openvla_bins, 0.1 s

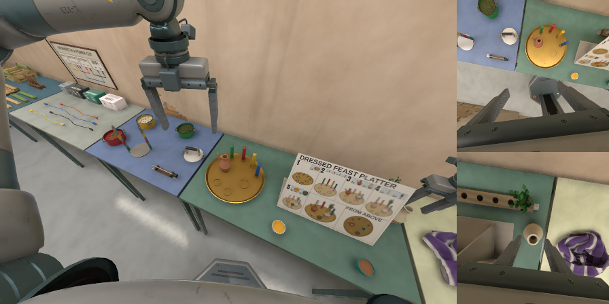R 744 218 611, 0 66 75, 90 32 -28, 61. L -107 -72 423, 0 67 75, 99 7 -7, 128. Base. Camera 739, 0 -66 -75

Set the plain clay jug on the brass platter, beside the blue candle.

128 132 132 128 128 128 121 128 128 128 128 128 128 255 128 128 128
